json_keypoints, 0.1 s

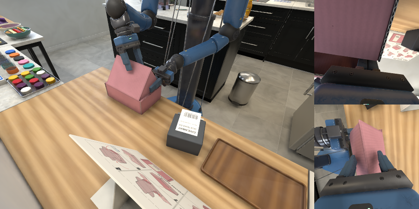R 512 7 975, 8 42 -90, 99 2 10, 63. L 518 101 901, 99 3 -17, -3 100 0, 6. Base. Camera 926 447 1293, -59 -44 -68, -62 79 2
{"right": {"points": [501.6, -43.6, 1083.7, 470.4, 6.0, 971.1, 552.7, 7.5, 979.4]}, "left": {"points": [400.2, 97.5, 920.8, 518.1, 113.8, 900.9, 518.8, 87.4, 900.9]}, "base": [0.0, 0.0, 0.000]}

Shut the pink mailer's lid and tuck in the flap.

{"right": {"points": [500.2, -43.4, 1073.6, 484.9, 7.2, 960.1, 555.0, 8.5, 973.7]}, "left": {"points": [400.2, 97.5, 921.8, 518.1, 110.3, 901.0, 518.6, 90.2, 901.2]}, "base": [0.1, 0.0, 0.000]}
